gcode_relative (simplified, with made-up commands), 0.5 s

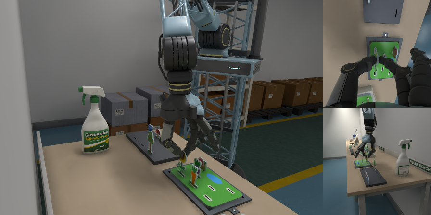R 772 146 90, -10 7 -99, -83 55 12, 0, tips 0 -12 174, 30 98 175, 0 11 178, -30 98 175. Camera 1365 374 396, -86 -44 -27, -47 88 5

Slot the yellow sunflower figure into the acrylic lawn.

G91 G1 X0.0 Y-0.1 Z0.0 A0.0 B0.0 C0.0 S15.4
M100 (thumb) 0.0 -10.0 3.0
M100 (index) 0.0 17.4 -10.7
M100 (middle) 0.0 7.5 1.0
M100 (ring) 0.0 19.5 -13.2
